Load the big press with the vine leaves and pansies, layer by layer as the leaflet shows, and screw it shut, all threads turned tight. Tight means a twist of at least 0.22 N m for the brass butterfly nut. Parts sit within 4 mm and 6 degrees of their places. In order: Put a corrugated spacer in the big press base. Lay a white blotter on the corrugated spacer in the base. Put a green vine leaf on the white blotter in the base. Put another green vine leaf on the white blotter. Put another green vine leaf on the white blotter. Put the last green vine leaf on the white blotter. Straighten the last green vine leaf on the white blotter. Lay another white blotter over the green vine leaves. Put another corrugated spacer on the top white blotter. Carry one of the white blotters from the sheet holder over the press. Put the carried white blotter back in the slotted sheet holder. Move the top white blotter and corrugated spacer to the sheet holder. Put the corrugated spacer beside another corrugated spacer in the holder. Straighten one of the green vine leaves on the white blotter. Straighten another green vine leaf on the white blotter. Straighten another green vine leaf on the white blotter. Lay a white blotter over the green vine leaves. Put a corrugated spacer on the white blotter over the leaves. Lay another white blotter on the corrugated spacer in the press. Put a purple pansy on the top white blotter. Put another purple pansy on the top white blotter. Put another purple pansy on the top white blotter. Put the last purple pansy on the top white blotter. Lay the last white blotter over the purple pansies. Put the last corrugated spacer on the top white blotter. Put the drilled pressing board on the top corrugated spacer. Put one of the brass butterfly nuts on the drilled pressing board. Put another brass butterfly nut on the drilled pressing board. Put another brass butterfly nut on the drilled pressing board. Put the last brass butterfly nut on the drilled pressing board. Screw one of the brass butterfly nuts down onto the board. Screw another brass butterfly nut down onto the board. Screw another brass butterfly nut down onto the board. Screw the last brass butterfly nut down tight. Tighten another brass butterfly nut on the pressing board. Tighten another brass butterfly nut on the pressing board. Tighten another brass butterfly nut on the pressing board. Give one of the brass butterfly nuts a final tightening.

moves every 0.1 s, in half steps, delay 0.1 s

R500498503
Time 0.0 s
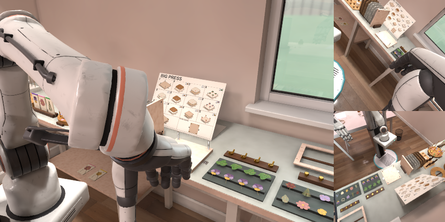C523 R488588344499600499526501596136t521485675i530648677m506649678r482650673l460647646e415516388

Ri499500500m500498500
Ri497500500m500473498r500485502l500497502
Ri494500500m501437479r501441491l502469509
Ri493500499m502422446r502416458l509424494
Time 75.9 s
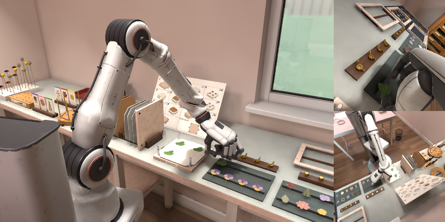C523 R555656486502600499591498458028t523532655i523602656m509562605r486557593l470555584e472523436

R499520499501500499500
R499510499
hold
hold
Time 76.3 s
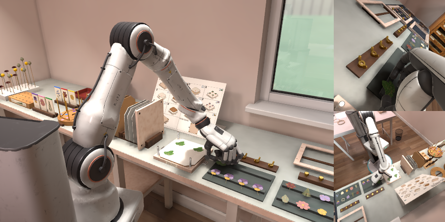C523 R555661486503600499591497458028t523532655i523602656m509562605r486557593l470555584e474525439

Rt500505500i500497500
Rt501507500i501495500
Rt501507500
Rt500501500i500495501
Ri500496500
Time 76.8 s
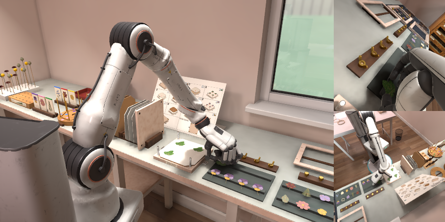C523 R555661486503600499591497458023t524535655i524597656m509562605r486557593l470555584e474525439

Ri500495500
Ri500495500
Rt500502499i500500501
Rt500505499i500499499m500500499r500500499l500500499
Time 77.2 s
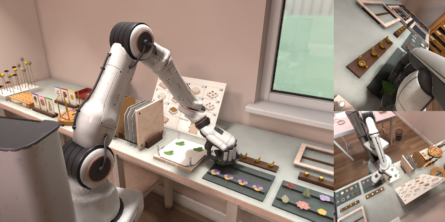C523 R555661486503600499591497458022t523534655i524593656m509562605r486557593l470555584e474525439

Rt501506498i501498498m500500495r500500496l500500496
Rt501506499i501497499l501500496
Rm500500495r500500496l501501496
Rm500500495r500500496l501501496
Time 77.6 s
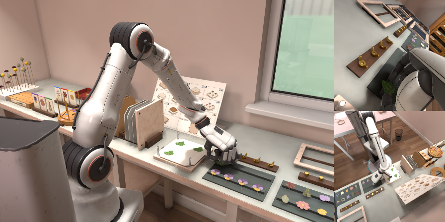C523 R555661486503600499591497458021t523535655i525593656m509562601r486557590l470555581e474525439

Rr500500496
Rm500500496r500501496l500501497
R500496497m500501497l500501498
R500492497
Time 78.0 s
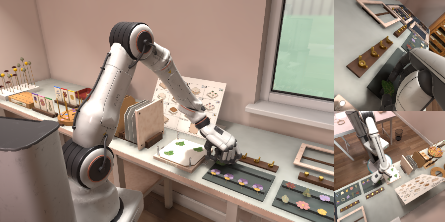C523 R555661486503600500591497458021t523535655i525593656m509562596r486557586l470557577e474525439

R501486499m500501498r499502498l500501499
R497478500
R490458501499500501500
R479442504494498503500
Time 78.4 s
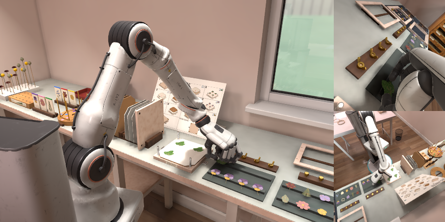C523 R555659486503600500591497458021t524535655i525594657m509563593r486559583l469558575e473524437

R453434508493496504500
R425438513491496505500
R402454515489496505500
R395474516487494507500
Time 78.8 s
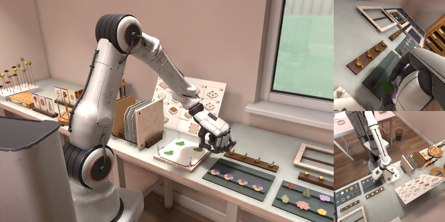C523 R545646488501600495591497460021t524535655i525594657m509563593r486559583l469558575e464519432

R400496517488494508500
R413514513490496507500
R435526509491498505500
R460524504494498505500
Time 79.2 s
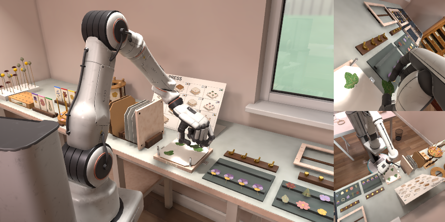C523 R524644491499599487593496463021t524535655i525594657m509563593r486559583l469558575e457517432

R482516501
hold
hold
hold
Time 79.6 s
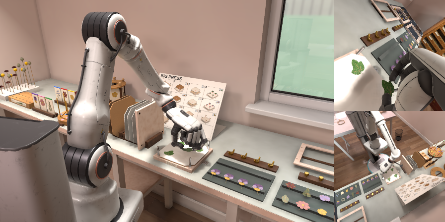C523 R518647491497599484593497464021t524535655i525594657m509563593r486559583l469558575e456518435

R500518497500498500500
R499538496501496499500
R497544494
R499534496503498500500
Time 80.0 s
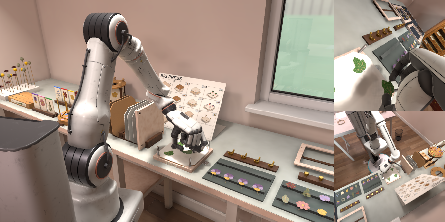C523 R518651491497599484594497465021t524535655i525594657m509563593r486559583l469558575e457519436

R500526497
R500520497
R500510497
hold
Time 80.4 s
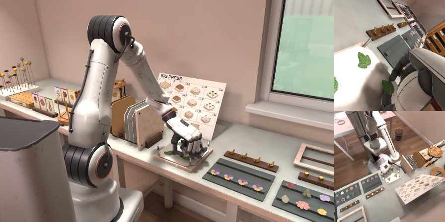C523 R518658491497599485594497466021t524535655i525594657m509563593r486559583l469558575e459521439

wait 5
Rm500500501
Rt500502499i500500499m500499505r500499503l501498503
Rt500498499i499505499m500500509r500496505l500499505
Rt500496500i499507500m500500509r500498509l500499505
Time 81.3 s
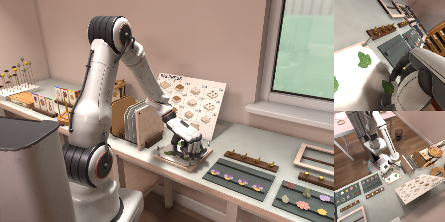C523 R518658491497599485594497466021t524536655i525594657m509563594r486559584l469558576e459521439

Rm500500508l500500505
Rt499497500r500501505l500500502
Rl500500502
Rl501499502
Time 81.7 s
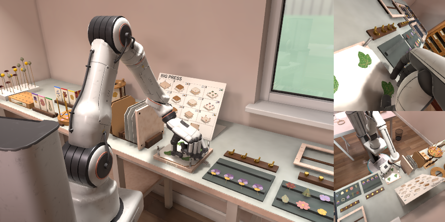C523 R518658491497599485594498466028t524532655i524601657m509562605r486557592l469557582e459521439

hold
hold
R499492499l500499501
R499482499
R499470499
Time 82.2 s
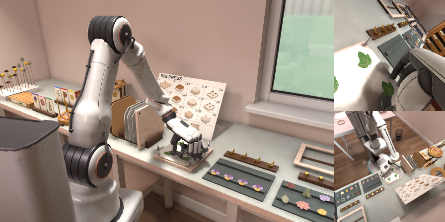C523 R518658491497599485594497466029t523531655i524601657m509562606r486557593l470556584e459521439

R500464500
R500466497t501501500
R500472497
R499482499
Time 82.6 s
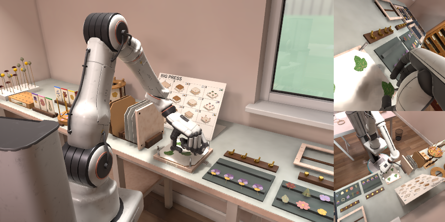C523 R518651491497599486594497466028t523531655i524601657m509562606r486557593l469555585e457518435

hold
Rt500501499
R501500499
hold
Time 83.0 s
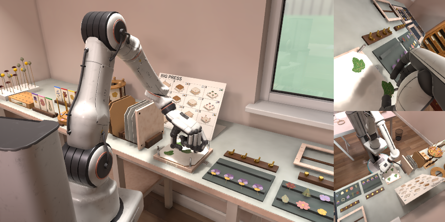C523 R518649491497599485594497466028t524532655i524601657m509562606r486557593l469555585e456518434

hold
hold
R501514499500496500500t500501501
R503530500501494499500
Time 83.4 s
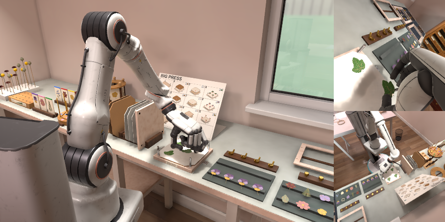C523 R518649491497599485594497466027t524533654i524601657m509562606r486557593l469555585e456518434

R503534500501496499500t499502500
R501528499500496500500
R501522499
R501516499
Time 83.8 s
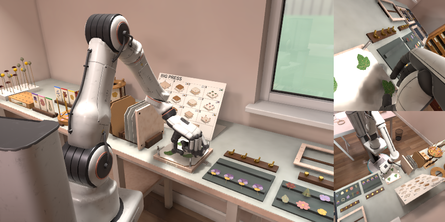C523 R519655491498599485595497469026t523534654i524601657m509562606r486557593l469555585e458519437

R501508499
hold
Rt501500500
R499498499
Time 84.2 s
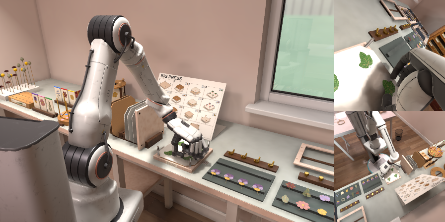C523 R519658491498599485595497470025t523535654i524601657m509562606r486557593l469555585e459520439

Rt500499502i499501501
Rt500498503i499502502
R499496499
R500494500t500498502
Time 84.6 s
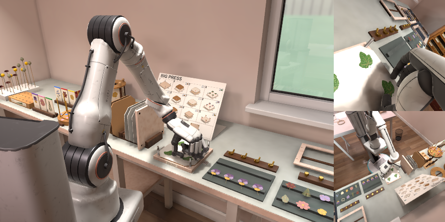C523 R519658491498599485595497470027t523534656i523602658m509562606r486557593l469555585e459520439

R501494499t500498501
hold
hold
hold
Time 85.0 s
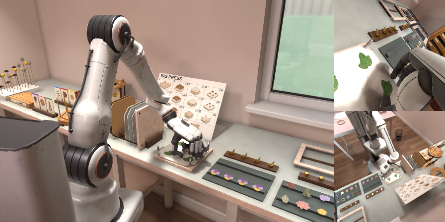C523 R519658491498599485595497470029t523532658i523603659m509562606r486557593l469555585e458520438

R499488499501496499500t499501499i500498500
R499478499504488499500t500505498i501494499m500500497r500501498l501501498
R499482496507472499500t500501499i500498500m499500500r500501500l501500500
R500494494511458500500t501506498i501495498m500500497r500501498l501501498
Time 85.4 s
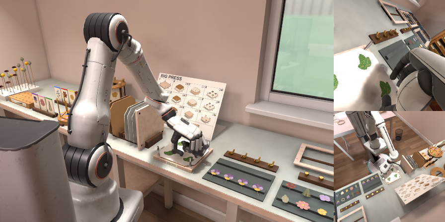C523 R519655491500599487597497477025t523534656i523599658m509562604r486557593l470556584e457519436

R500498494516450499500t500509497i501492497m500500495r500500496l501501496
R499496496517448498500t501511497i502489496m500500495
R497498497514456498500t500495500i500505500m500500503r500500503l500500502
R497498497510468499500i499509501m500499505r500500503l500500502
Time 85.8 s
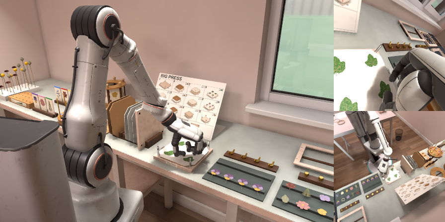C523 R519654491503600498599497513012t524543653i525590655m509562600r486557589l470557580e454514423

R499498499506484500500r500500503l500500503
R499498499m500500502r500500502l500499502
hold
hold
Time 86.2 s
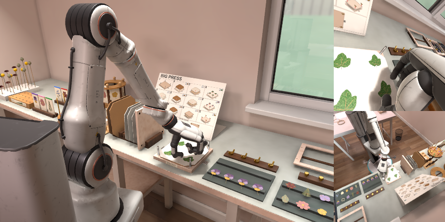C523 R519654491503600501597497524026t523533655i524600656m509561605r486557594l470556584e453512419

R500510500500500500500
R497522500500498500500
R497524500
R500516500
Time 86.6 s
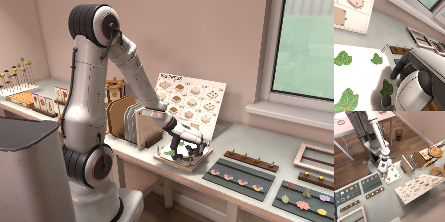C523 R519657491503600501597497524027t523533655i524600656m509562606r486557594l470555585e454513421

R500508500
hold
hold
Rt501505500i500497500
Rt501508500i500495500
